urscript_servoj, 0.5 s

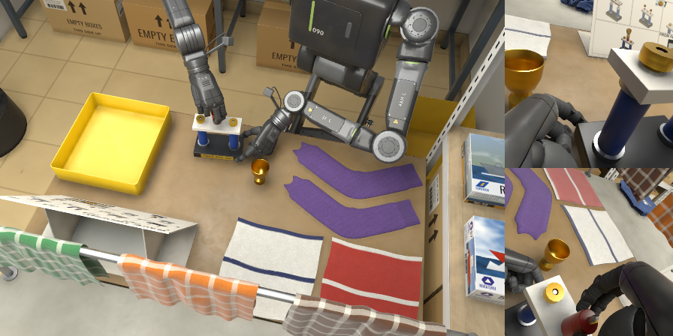R joints 117 61 -119 116 102 -41 -5, 434 -185 175, 1 2 -100, 58 82 2, 17, tips 15 30 125, 25 63 125, 7 62 125, -10 43 56, -22 41 51. L joints 48 15 -91 109 -12 -76 141, 405 -122 19, 30 -70 -64, -92 -39 0, 50, tips 15 -4 125, 15 -92 126, 6 -45 63, -10 -43 56, -22 -42 51. Torso joints 296. Base. Camera 1099 304 1173, -47 -26 -84, -50 87 1
servoj([2.0507, 1.0676, -2.0705, 2.0295, 1.7732, -0.7221, -0.0925]) # right
rq_move(209) # right
set_thumb([0.015, 0.030, 0.125]) # right
set_index([0.025, 0.063, 0.125]) # right
set_middle([0.007, 0.062, 0.125]) # right
set_ring([-0.010, 0.043, 0.056]) # right
set_little([-0.022, 0.041, 0.051]) # right
servoj([0.8387, 0.2558, -1.5848, 1.9109, -0.2029, -1.3238, 2.4650]) # left
rq_move(122) # left
set_thumb([0.015, -0.004, 0.125]) # left
set_index([0.015, -0.092, 0.126]) # left
set_middle([0.006, -0.045, 0.063]) # left
set_ring([-0.010, -0.043, 0.056]) # left
set_little([-0.022, -0.042, 0.051]) # left
set_torso([0.296])
set_base([0.000, 0.000, 0.0000])

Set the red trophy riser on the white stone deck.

servoj([2.0421, 1.0672, -2.0730, 2.0299, 1.7638, -0.7142, -0.0905]) # right
rq_move(249) # right
set_thumb([0.019, 0.061, 0.112]) # right
set_index([0.022, 0.048, 0.120]) # right
set_middle([0.005, 0.045, 0.117]) # right
set_little([-0.021, 0.041, 0.052]) # right
servoj([0.8384, 0.2554, -1.5856, 1.9115, -0.2041, -1.3250, 2.4650]) # left
rq_move(162) # left
set_thumb([0.016, -0.039, 0.121]) # left
set_index([0.017, -0.057, 0.123]) # left
set_ring([-0.010, -0.043, 0.055]) # left
set_base([0.000, 0.000, -0.0001])
